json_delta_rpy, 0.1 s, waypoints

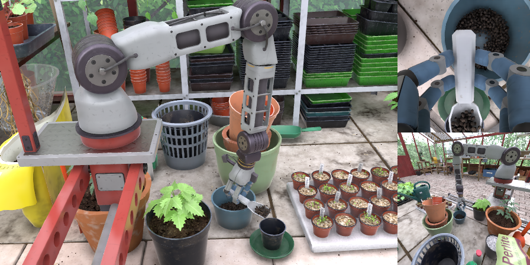R 513 -350 356, 17 20 -96, 80 -60 1, 19, tips 19 -17 146, 18 19 146, -18 18 146, -18 -17 146. Base. Camera -613 -281 1200, 89 4 -46, 2 -100 -5

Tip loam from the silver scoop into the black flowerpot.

{"arm": {"position": {"x": -16.0, "y": -15.5, "z": 12.4}, "rotation": {"roll": 11.8, "pitch": -8.6, "yaw": -1.0}, "grip": 0.03, "thumb": {"thumb_x": -0.1, "thumb_y": 26.8, "thumb_z": -13.7}, "index": {"index_x": 0.0, "index_y": -38.5, "index_z": -21.7}, "middle": {"middle_x": 0.0, "middle_y": -37.2, "middle_z": -20.6}, "ring": {"ring_x": 0.0, "ring_y": 36.0, "ring_z": -20.6}}, "base": {"forward": 0.0, "left": -0.4, "turn_left": 0.0}}
